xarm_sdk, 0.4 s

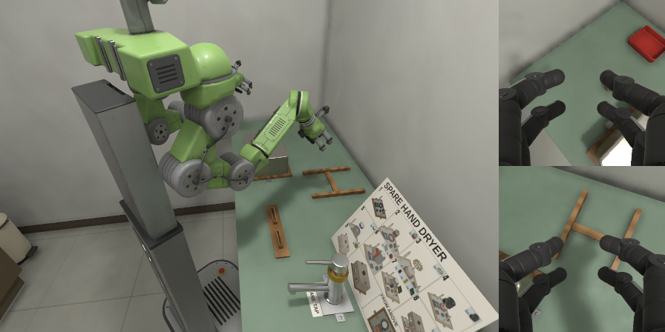R 544 -187 250, 57 1 -82, -17 -98 -13, 35, tips 18 -25 146, 18 26 146, -18 25 146, -18 -25 146. L 624 371 319, 69 14 -71, 20 -98 0, 34, tips 19 25 146, 18 -25 146, -18 -25 146, -18 25 147. Base. Camera -230 -743 807, 49 65 -58, 76 -64 -8
right.set_servo_cartesian([544.2, -186.8, 249.9, -171.2, -33.5, -14.7])
right.set_gripper_position(235)
right.move_thumb(18.1, -25.3, 146.3)
right.move_index(18.4, 25.5, 146.2)
right.move_middle(-18.4, 24.9, 146.0)
right.move_ring(-18.4, -24.8, 146.2)
left.set_servo_cartesian([623.6, 370.6, 318.7, 179.9, -44.8, 11.9])
left.set_gripper_position(228)
left.move_thumb(18.8, 24.9, 146.2)
left.move_index(18.4, -24.9, 146.4)
left.move_middle(-18.4, -25.2, 146.0)
left.move_ring(-18.4, 25.1, 146.5)
base.move(0.0, 0.0, 0.0)

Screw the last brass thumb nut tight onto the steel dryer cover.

finish()
